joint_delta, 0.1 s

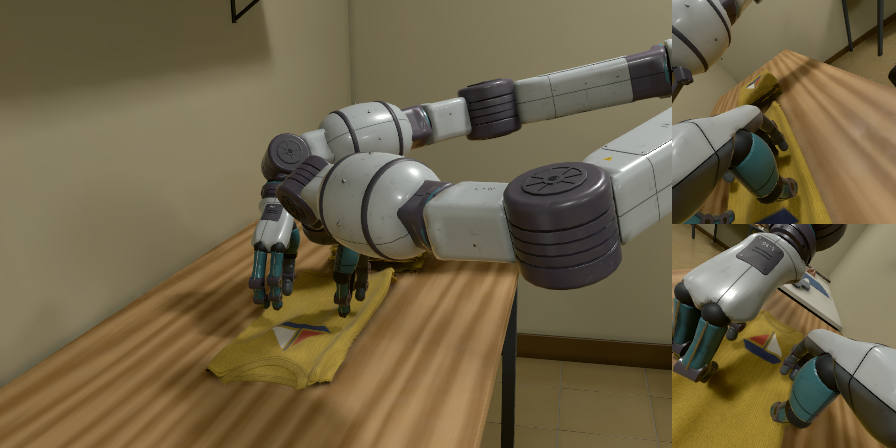R joints 106 1 -87 43 112 -60 -59, 867 206 849, 0 2 -100, -1 100 2, 50, tips 21 23 153, 30 93 155, 6 93 154. L joints 91 50 -70 89 106 -67 -61, 734 210 850, 1 -2 -100, -1 100 -2, 50, tips 21 -23 153, 30 -93 154, 6 -93 154. Torso joints 429. Base. Camera 355 1431 1325, 30 -92 -26, -95 -30 -4

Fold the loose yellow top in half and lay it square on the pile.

R499499500499499501499499t500500500i500500500m500500500 L498499500499499501498499t500500500i500501500m500500500 B500500500
